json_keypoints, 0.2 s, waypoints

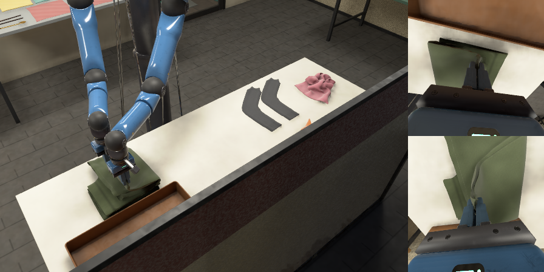R 578 33 155, 0 -1 -100, -77 64 -1, 9. L 664 137 154, 0 0 -100, 77 -64 0, 7. Base. Camera 1466 626 1246, -71 -15 -69, -20 98 0
{"right": {"points": [578.0, 33.6, 275.4, 589.3, 23.7, 155.5, 567.2, 42.0, 155.4]}, "left": {"points": [664.9, 137.5, 274.4, 675.0, 128.2, 154.4, 654.0, 145.6, 154.4]}, "base": [0.0, 0.0, 0.000]}

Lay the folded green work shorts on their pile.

{"right": {"points": [583.1, 28.8, 267.0, 593.0, 20.8, 147.1, 574.0, 36.6, 147.0]}, "left": {"points": [670.3, 132.7, 267.0, 679.4, 124.7, 146.9, 660.0, 140.8, 147.0]}, "base": [-0.1, 0.1, 0.000]}
